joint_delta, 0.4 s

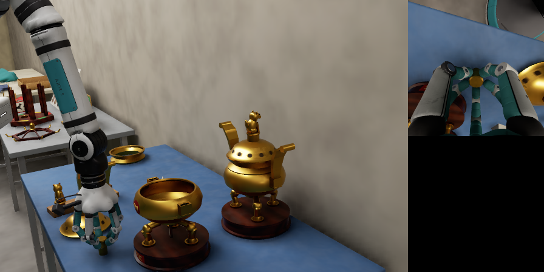R joints 20 47 118 0 14 -96, 458 -147 40, 0 0 -100, 26 97 0, 31, tips 0 -24 145, 22 -7 144, 14 19 143, -13 18 144, -21 -7 144. Torso joints 777. Base. Camera 674 -1169 587, 5 96 -28, 100 -7 -6

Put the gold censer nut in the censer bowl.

R500501500500498500510t500496502i505498503m503504503r497504503l494498503 B500500500
